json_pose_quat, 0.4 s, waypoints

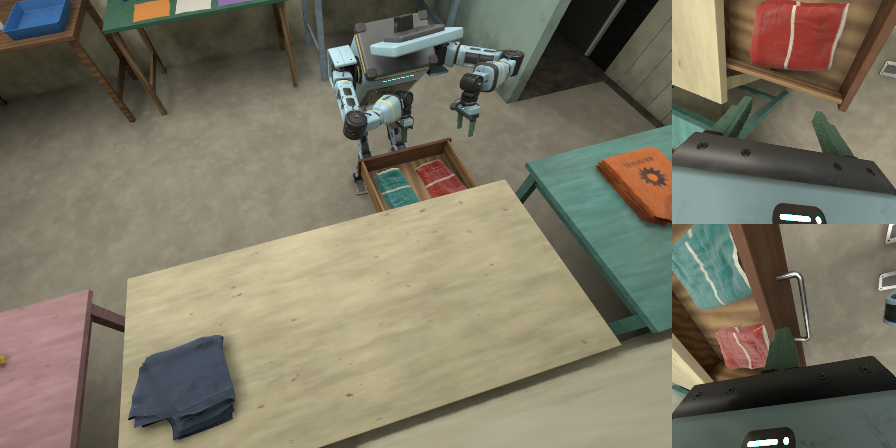R 368 -10 796, 39 1 -92, -92 1 -39, 0. L 510 209 928, 33 0 -94, -94 2 -33, 85. Base. Camera 1428 -631 2000, -49 11 -86, 28 96 -4
{"right": {"position": [0.368, -0.010, 0.796], "rotation": [0.144, -0.689, 0.697, -0.137], "gripper": 0.000}, "left": {"position": [0.510, 0.209, 0.928], "rotation": [0.122, -0.690, 0.703, -0.118], "gripper": 0.085}, "base": [0.000, 0.000, 0.000]}

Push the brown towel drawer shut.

{"right": {"position": [0.365, -0.005, 0.758], "rotation": [0.157, -0.686, 0.694, -0.152]}, "left": {"position": [0.512, 0.217, 0.936], "rotation": [0.124, -0.690, 0.703, -0.118]}}
